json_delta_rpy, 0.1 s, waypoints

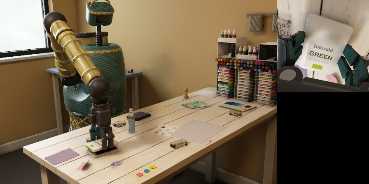R 853 -328 39, -1 -2 -100, 99 13 -1, 83. Base. Camera 1969 -744 542, -86 46 -24, 48 88 -3

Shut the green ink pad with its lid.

{"arm": {"position": {"x": 3.9, "y": 1.3, "z": -7.7}, "rotation": {"roll": 0.1, "pitch": -0.4, "yaw": 0.1}, "grip": 0.65}}
